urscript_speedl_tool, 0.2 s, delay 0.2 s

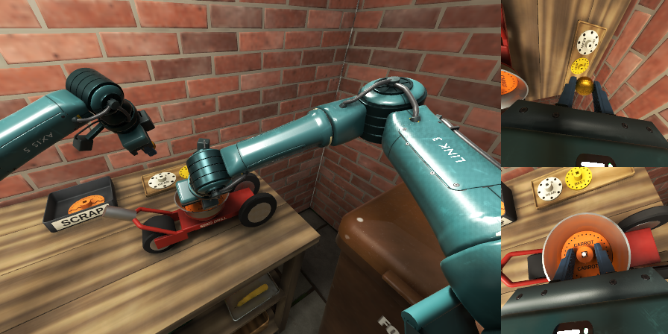R -123 357 386, -26 78 56, 90 -1 43, 37. L -271 257 472, -6 81 59, -52 -53 67, 30. Base. Camera 479, 0 57 82, 100 0 0

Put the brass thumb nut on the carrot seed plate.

speedl(in_tool([0.036, 0.002, -0.079, 0.01, -0.01, 0.01]), a=5) # right
rq_move(145) # right
speedl(in_tool([-0.033, -0.069, -0.009, 0.25, 0.11, -0.01]), a=5) # left
rq_move(254) # left
set_base([0.000, 0.000, 0.00])
